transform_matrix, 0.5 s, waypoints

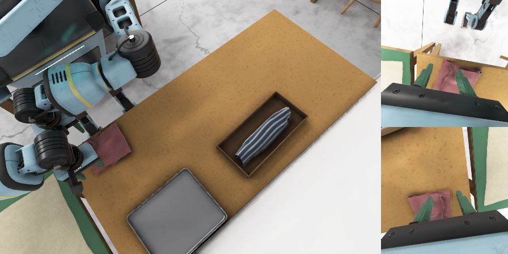R 471 -135 83, 0 -1 -100, -4 -100 1, 56. L 323 -124 82, 0 1 -100, 5 100 1, 56. Base. Camera 818 24 796, -33 22 -92, 64 77 -4
right matrix: 0.999 -0.045 -0.003 0.471 -0.045 -0.999 -0.007 -0.135 -0.003 0.007 -1.000 0.083; gripper: 0.056
left matrix: -0.999 0.053 -0.001 0.323 0.053 0.999 0.006 -0.124 0.001 0.006 -1.000 0.082; gripper: 0.056
base: 0.000 0.000 0.000

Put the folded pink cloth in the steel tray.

right matrix: 0.994 -0.113 0.007 0.452 -0.113 -0.993 0.043 -0.131 0.002 -0.043 -0.999 0.032
left matrix: -0.994 0.113 -0.001 0.338 0.113 0.992 0.058 -0.111 0.007 0.058 -0.998 0.033
